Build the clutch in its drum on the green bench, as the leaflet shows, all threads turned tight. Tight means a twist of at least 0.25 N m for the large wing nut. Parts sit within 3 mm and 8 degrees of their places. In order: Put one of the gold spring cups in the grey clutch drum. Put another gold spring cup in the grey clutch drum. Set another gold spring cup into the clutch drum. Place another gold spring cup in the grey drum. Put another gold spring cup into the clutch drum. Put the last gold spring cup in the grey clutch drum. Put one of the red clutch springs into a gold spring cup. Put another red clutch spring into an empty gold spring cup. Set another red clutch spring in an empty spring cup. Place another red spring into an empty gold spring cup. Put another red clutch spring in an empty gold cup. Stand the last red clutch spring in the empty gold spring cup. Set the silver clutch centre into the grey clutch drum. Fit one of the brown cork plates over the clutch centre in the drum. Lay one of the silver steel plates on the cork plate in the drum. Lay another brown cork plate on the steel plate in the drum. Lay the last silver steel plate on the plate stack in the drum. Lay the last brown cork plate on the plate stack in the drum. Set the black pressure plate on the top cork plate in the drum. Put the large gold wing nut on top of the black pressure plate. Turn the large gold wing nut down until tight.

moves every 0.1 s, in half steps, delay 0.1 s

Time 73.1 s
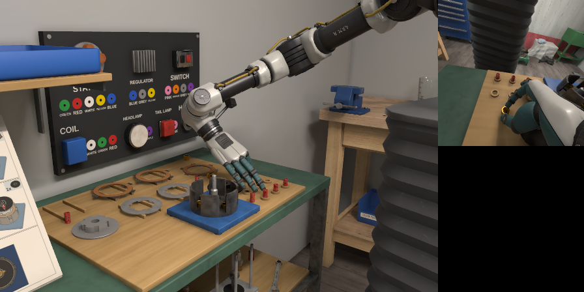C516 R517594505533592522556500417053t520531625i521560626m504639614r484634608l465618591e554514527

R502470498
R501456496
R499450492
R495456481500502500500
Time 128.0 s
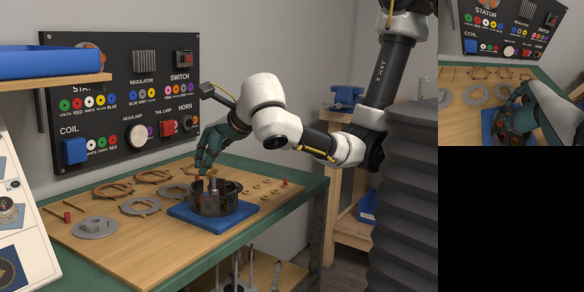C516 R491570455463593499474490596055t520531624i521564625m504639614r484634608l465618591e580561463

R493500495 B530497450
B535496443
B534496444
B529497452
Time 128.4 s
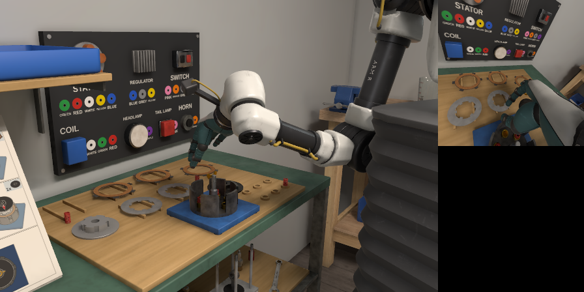C516 R484570468464593505489490599055t520531624i521564625m504639614r484634608l465618591e573560463

B520498467
B508499485
hold
hold
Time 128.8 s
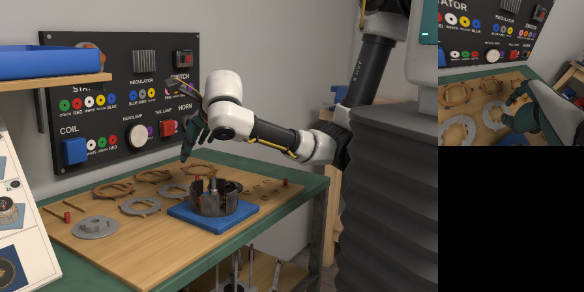C516 R481570477465593508498490600055t520531624i521564625m504639614r484634608l465618591e571561464

hold
hold
hold
hold
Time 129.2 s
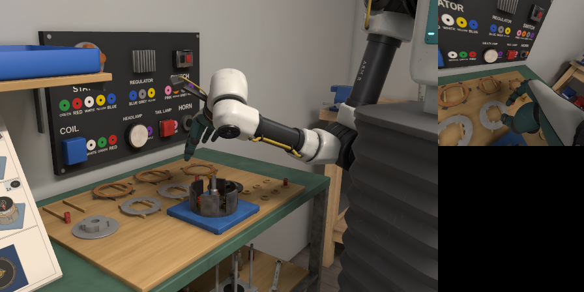C516 R482570477464593508498490600055t520531624i521564625m504639614r484634608l465618591e571561464

hold
R504496499
hold
hold
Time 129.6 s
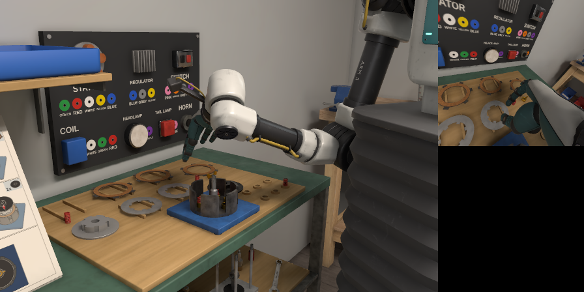C516 R482570477464593508498490600055t520531624i521564625m504639614r484634608l465618591e571561464

R489500492501492496500
R474504486503482493500
R463508479504476489500
R456508476506470487500
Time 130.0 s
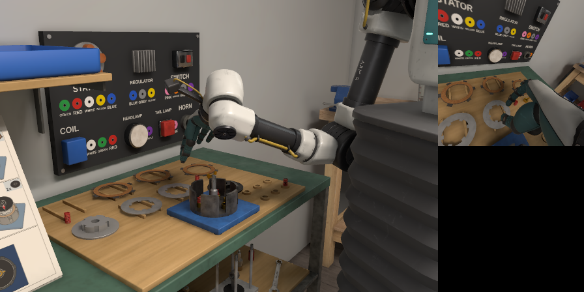C516 R478571475467594507489489599055t520531624i521564625m504639614r484634608l465618591e568560463

R451508473506468487500
R449510473506466487500
R451510473506466485500
R454510475508468485500
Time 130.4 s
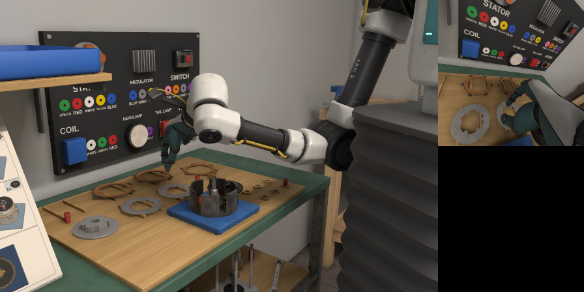C516 R468574470476597504464487592055t520531624i521564625m504639614r484634608l465618591e561558460

R454508475508468487500
R451510473506468487500
R451510473506468487500
R452510475508466489500
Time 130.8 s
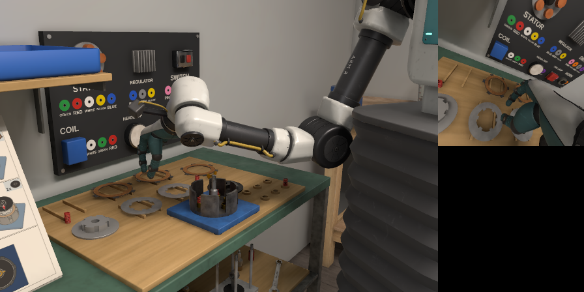C516 R458577464486599505442488580055t520531624i521564625m504639614r484634608l465618591e553555457

R453510473509466491500
R453508473509468491500
R453508473511468492500
R453510473513468494500
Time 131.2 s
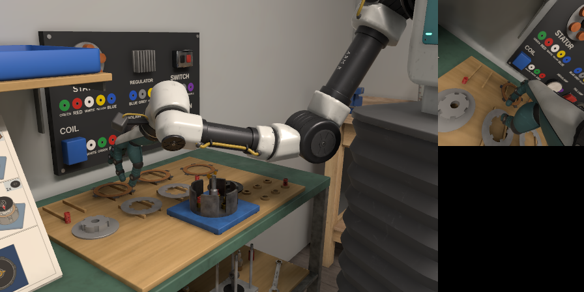C516 R447580459493599509423488563055t520531624i521564625m504639614r484634608l465618591e546551454

R455510470513466494500
R455508472513468494500
R455510472516468496500
R455510472516466496500
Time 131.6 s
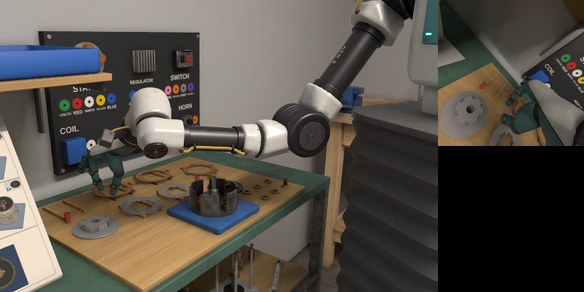C516 R437583453495598518409487541055t520531624i521564625m504639614r484634608l465618591e539546449

R455510472514466496500
R455510472514468496500
R455510472514468496500
R458508474514468496500
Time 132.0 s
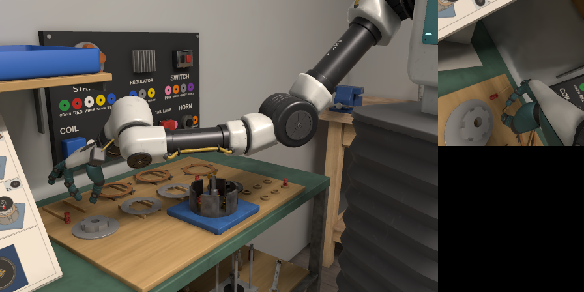C516 R426586447493596528402488516055t520531624i521564625m504639614r484634608l465618591e531538446

R466506479512474496500
R477504483508482499500
R489500492504490499500
hold
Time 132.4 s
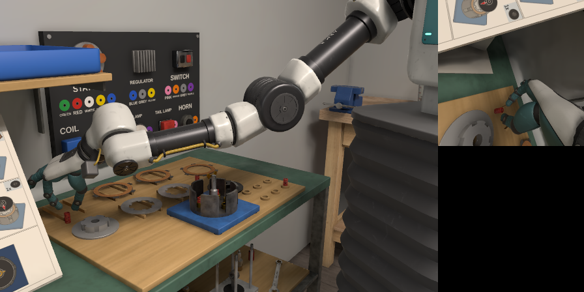C516 R419588443490594534401490498055t520531624i521564625m504639614r484634608l465618591e526532443

R504496499
hold
hold
hold
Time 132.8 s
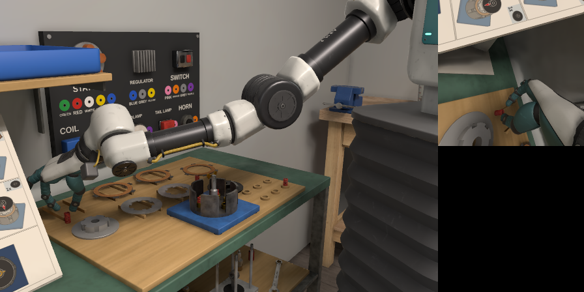C516 R419588443490594533401490497055t520531624i521564625m504639614r484634608l465618591e526532443

hold
R504494499
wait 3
R504500501
R505506503
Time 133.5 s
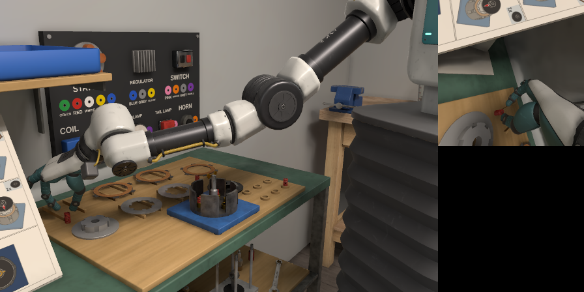C516 R419588443490594533401490497055t520531624i521564625m504639614r484634608l465618591e526532443

R505512503
R504514501
R504508499
hold
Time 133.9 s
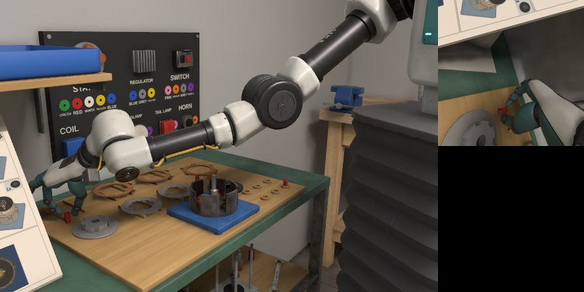C516 R420591444490594533400490497055t520531624i521564625m504639614r484634608l465618591e526532444

R502496498
hold
hold
Rt500503500i500496500
hold
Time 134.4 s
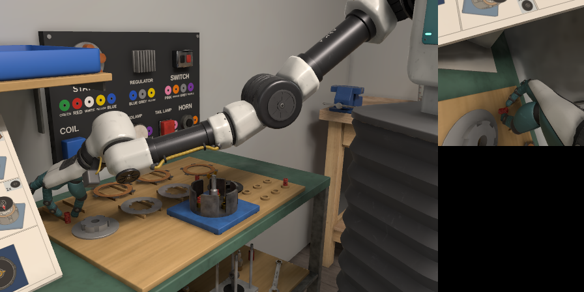C516 R420591444490594533400490497055t520531624i521564625m504639614r484634608l465618591e525532443

Ri500496500
Ri500496500
Ri500496500
Rt500502501i500496500
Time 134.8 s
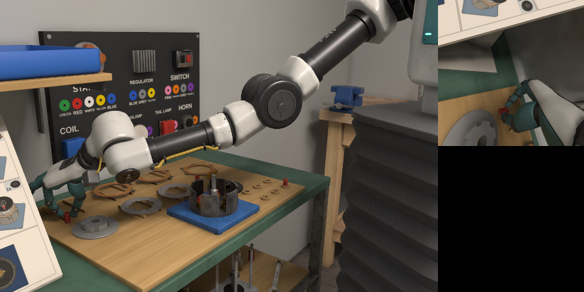C516 R420591444490594533401490497050t520534625i522559626m504639614r484634608l465618591e525532443

Rt500503501i499496500
Rt500505500
Rt500506499i499494499
Rt500506497
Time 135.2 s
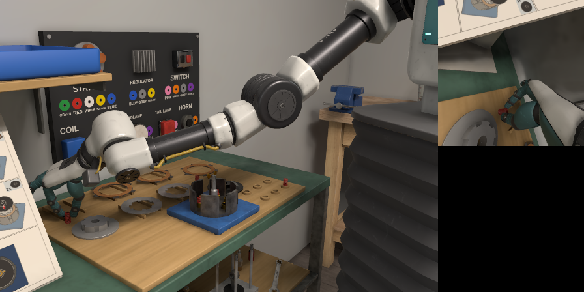C516 R420591444490594533401490497049t519534626i521558627m504639614r484634608l465618591e525531443

Rt500504497
hold
hold
hold
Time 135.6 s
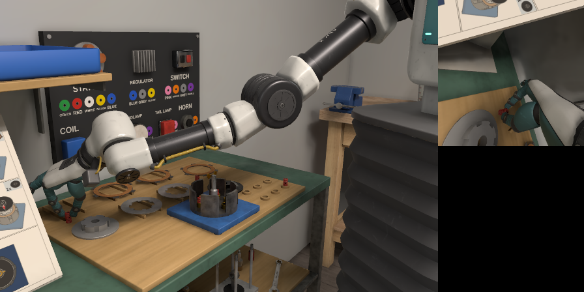C516 R419591444490594533401490497049t519534624i521557627m504639614r484634608l465618591e525531443

R506486501
R510478502500498500500
R525476504500492500500
R542478508500488502500
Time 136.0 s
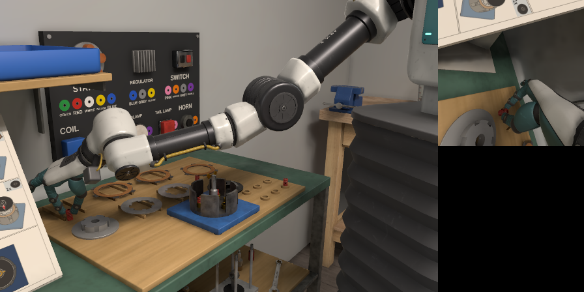C516 R421589444490594533401490496049t519534624i521557627m504639614r484634608l465618591e529536445

R556480512500484502500
R567478514500480500500
R571476516500478500500
R580472518498476500500
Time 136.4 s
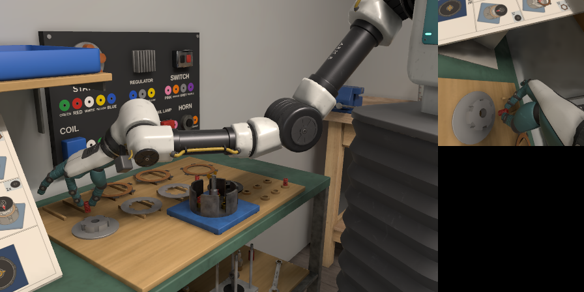C516 R433585447485594531402490483049t519534624i521557627m504639614r484634608l465618591e543549453

R592470521498474500500
R598468522500470500500
R603468523500468500500
R603468523498468498500
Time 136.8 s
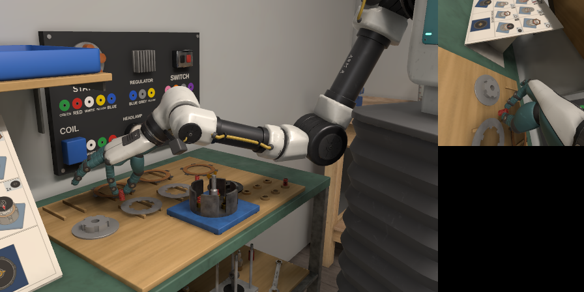C516 R452579452478594527408489463049t519534624i521557627m504639614r484634608l466618591e561558467

R605466525498468498500
R601466525498470500500
R601468523498470500500
R594472520498470498500
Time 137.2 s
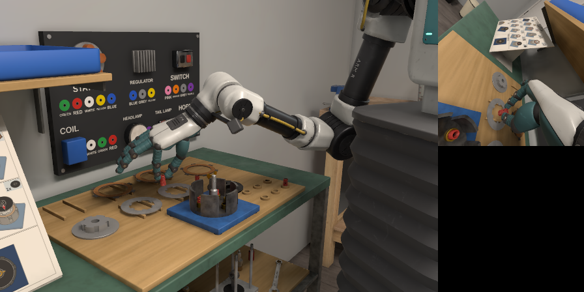C516 R474573458472594520419488443049t519534624i521557627m504639614r484634608l466618591e577556493

R582476518498474498500
R558490512498482498500
R537504505500488498500
R518524499500494498500
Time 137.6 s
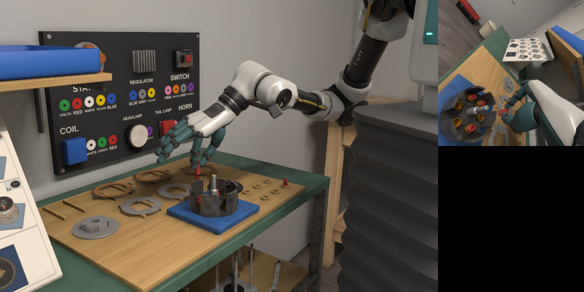C516 R489570461469594514430488430049t519534624i521557627m504639614r484634608l465618591e584541517

R508544497
R502548498
R500536498
R500520498
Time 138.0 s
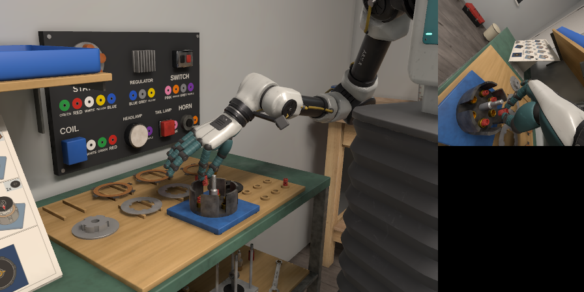C516 R491578462469594514431488429049t519534624i521557627m504639614r484634608l465618591e590545512

R500508498
hold
hold
hold
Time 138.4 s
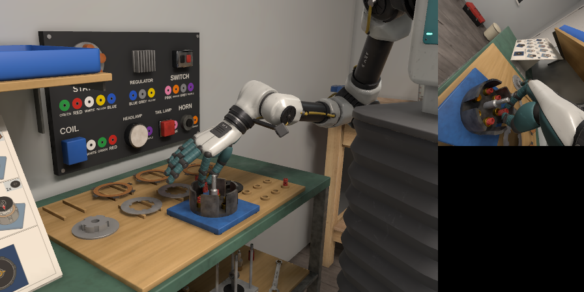C516 R491581462469594514431488429049t519534624i521557627m504639614r484634608l465618591e590546511

hold
R497498496
R495498495
hold
R497498496
hold
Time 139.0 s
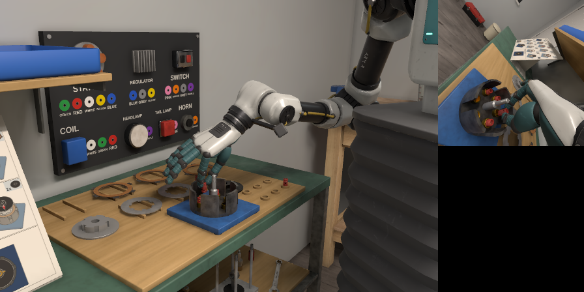C516 R491581461469594514431488429049t519534624i521557627m504639614r484634608l465618591e590547511

R500498498
R500498498500498500500
R500504498496498503500
R498508498495500505500
R498512498
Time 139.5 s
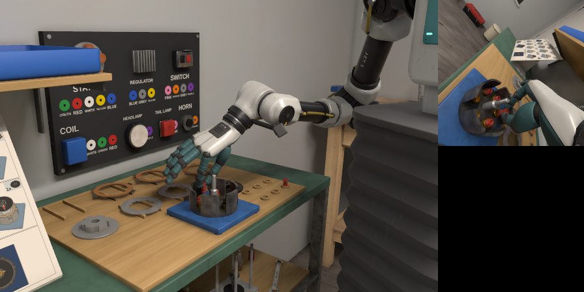C516 R491581461468594512432486428049t519534624i521557627m504639614r484634608l465618591e591546512

R499514496498500502500
R499514496
R500516498
hold
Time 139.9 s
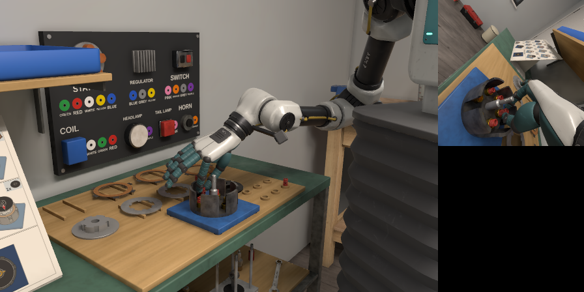C516 R490585461467594510432484429049t519534624i521557627m504639614r484634608l465618591e592547510

R499502496
hold
hold
Rt501498500i500504500
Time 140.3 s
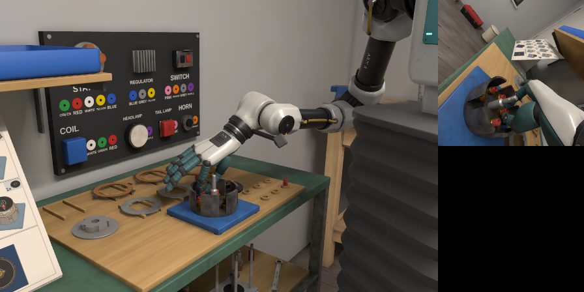C516 R490586461467594510432484429049t519534624i521557627m504639614r484634608l465618591e593548509

Rt501496501
Rt502495501
Rt501498500i500502500
R500498498i500503500
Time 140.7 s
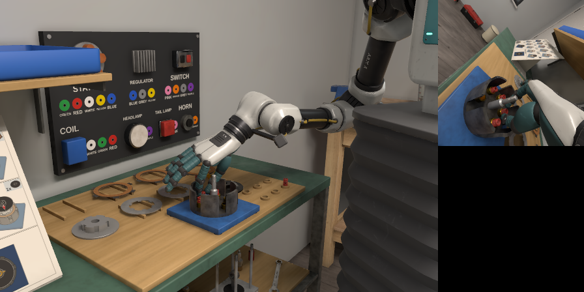C516 R490586461467594510432484429055t520530625i521561627m504639614r484634608l465618591e593548509

Rt499501500i500504500
Rt499501500i500504500
hold
hold
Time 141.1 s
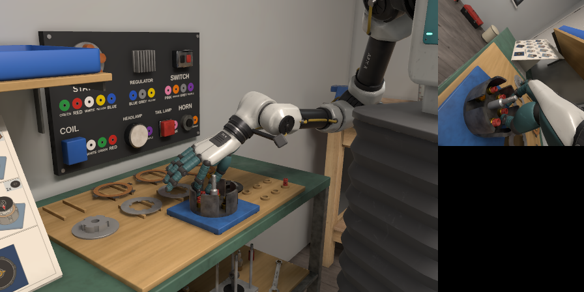C516 R490586461467594510432484429056t520530625i521565627m504639614r484634608l465618591e593547509

R500480498i500500499
R500458498
R497438496i500499499
R497432496498498498500i500498499
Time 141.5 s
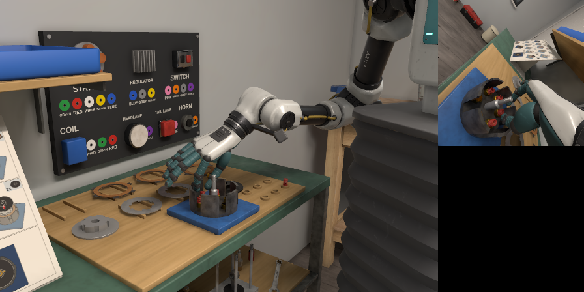C516 R490580461467594510432484429056t520531624i521565626m504639614r484634608l465618591e589543515

R494442499497494494500
R490462499497492490500
R479478497491486483500
R473488498489480477500
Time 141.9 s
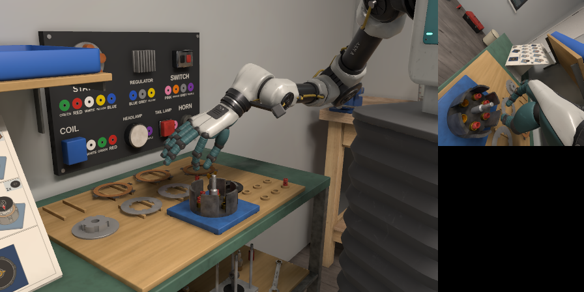C516 R489570461471596506435485426055t520531624i521563625m504639614r484634608l466618591e576526530

R470494504488478475500
R471498510490478475500
R477504524490478475500
R483508535490480475500
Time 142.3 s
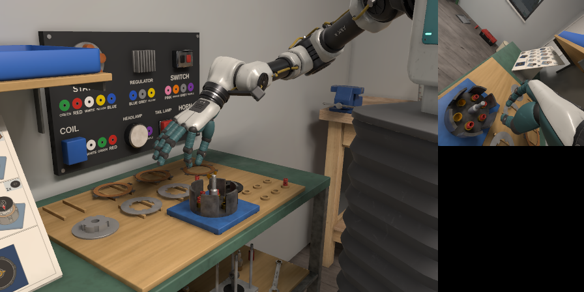C516 R483569463489599496446490417055t520531624i521563625m504639614r484634608l466618591e562510535

R490516552492480475500
R494524566492480475500
R498532581492480475500
R503538590492480475500
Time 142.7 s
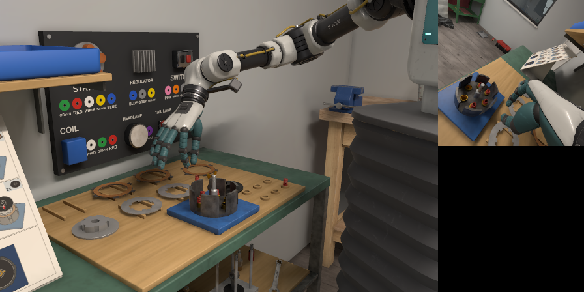C516 R481574476508599490457495410055t520531624i521563625m504639614r484634608l466618591e557510533

R506540592494480477500
R506540592497480478500
R506536578497484480500
R505528560498488484500
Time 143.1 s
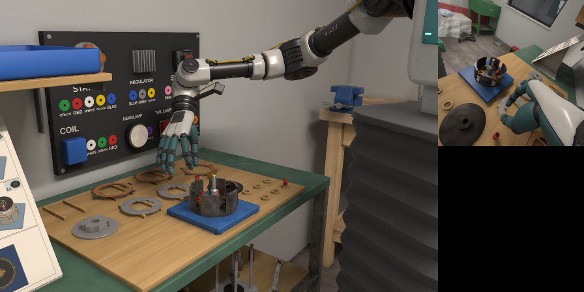C516 R482583497526596488469496405055t520531624i521563625m504639614r484634608l465618591e551521524

R505516536501492490500
hold
hold
hold
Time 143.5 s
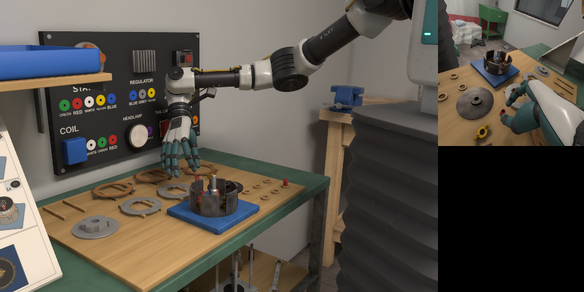C516 R483586503532594488474497404055t520531624i521563625m504639614r484634608l465618591e547523520

hold
hold
hold
R504496499
hold
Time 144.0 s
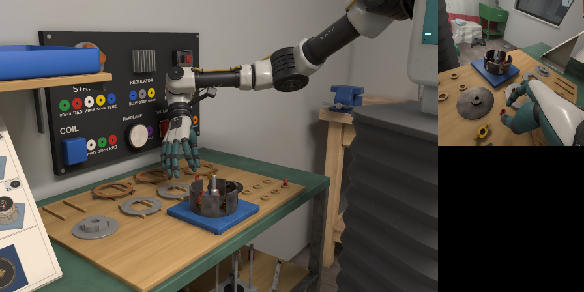C516 R483586503532594489474498404055t520531624i521563625m504639614r484634608l465618591e547523520

hold
hold
R503508491
R504520485500500498500
R504524487
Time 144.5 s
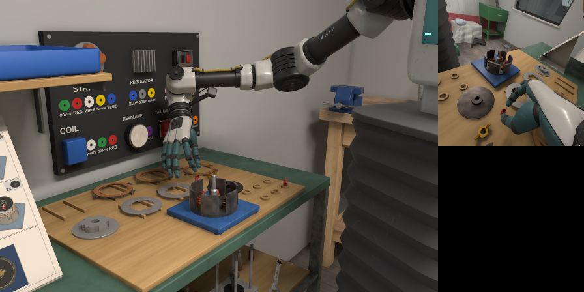C516 R483588502533594489473498404055t520531624i521563625m504639614r484634608l465618591e547525519

R503522493
R503514495
hold
hold
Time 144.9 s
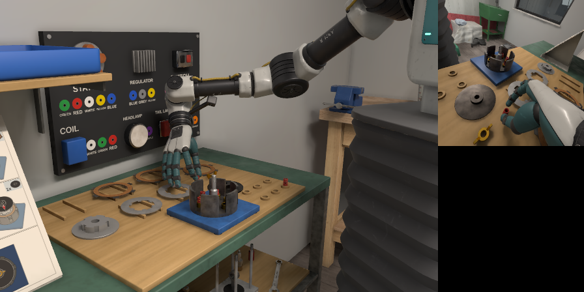C516 R484592501533594489474498404055t520531624i521563625m504639614r484634608l465618591e546527517

R502496500t500504500i501496500
hold
Ri500496500
Ri500496500
hold
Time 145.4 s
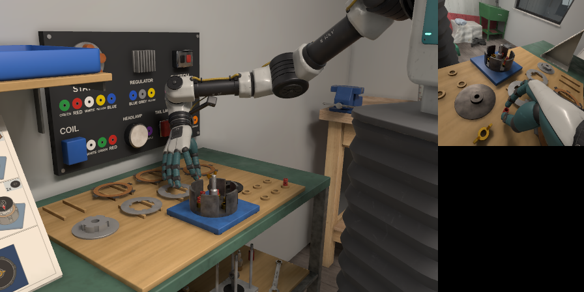C516 R484592501533594489474498404050t520534625i521559625m504639614r484634608l465618591e546527517

Rt500502500i500496500
Rt499504500i499496500
Rt499505500
Rt500506499i499496499
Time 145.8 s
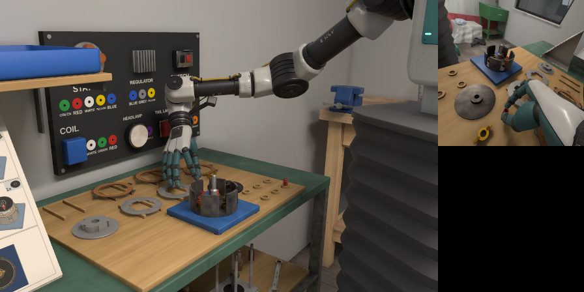C516 R484592501533594489474498404049t519534625i521558626m504639614r484634608l465618591e546527517

Rt500506498i499494498
hold
hold
R502482498
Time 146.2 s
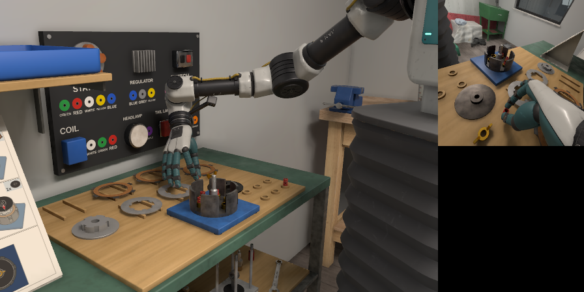C516 R484592501533594489474498404049t519534625i520557626m504639614r484634608l465618591e546527517

R502466498
R504446497
R505436493500498500500
R508440485500494500500
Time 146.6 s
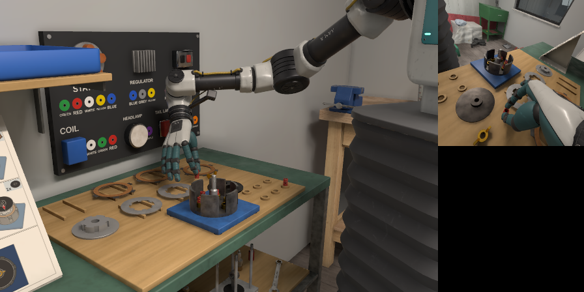C516 R484584501533594489474498404049t519534625i520557626m504639614r484634608l465618591e548521522

R512454474500492500500
R521468452500484500500
R530474431500476500500
R538480414500470500500
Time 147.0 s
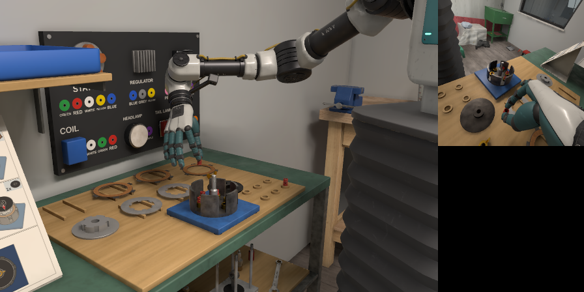C516 R487576494534594492483498401049t519534625i520557626m504639614r484634608l465618591e550519525

R542480403500466500500
R544478398500466500500
R544478400500466498500
R541482409500468498500
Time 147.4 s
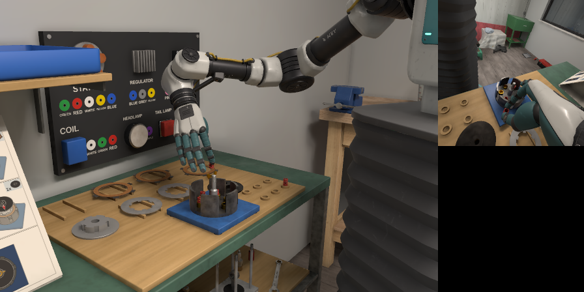C516 R496572474535594501508498400049t519534625i520557626m504639614r484634608l465618591e550529518

R535486420498472500500
R526498444498480500500
R517512465500488498500
R510532482
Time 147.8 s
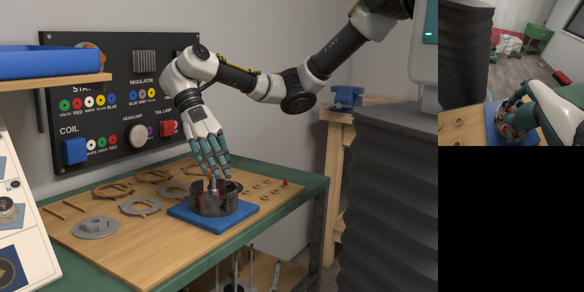C516 R503571460534594507526498403049t519534625i520557626m504639614r484634608l465618591e550539506

R503548491500498500500
R502546498
R502530498
R502514498
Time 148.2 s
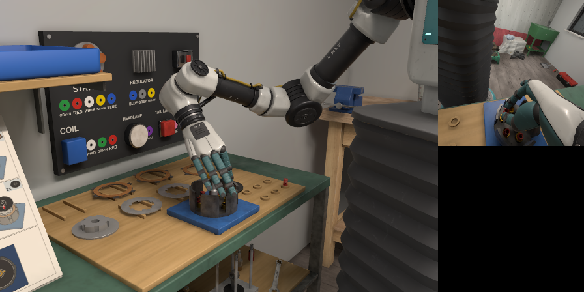C516 R503580458535594508528498404049t519534625i520557626m504639614r484634608l465618591e552544501

hold
hold
hold
R500502500496500499500
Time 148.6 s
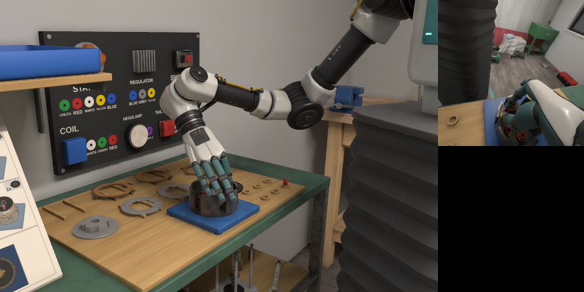C516 R503581458534594508528498404049t519534625i520557626m504639614r484634608l465618591e552544500

R500508500494500499500
R500510500494500499500
R502512498
R502514498
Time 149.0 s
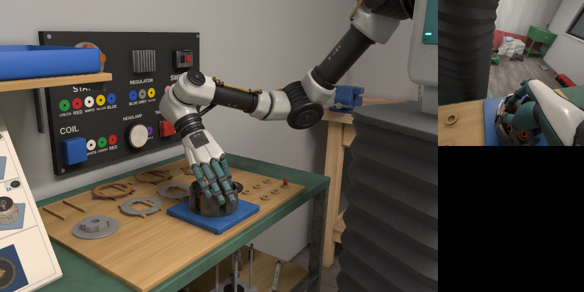C516 R503584458535593504528493404049t519534625i520557626m504639614r484634608l465618591e552544500

R502514498
hold
hold
R500498500
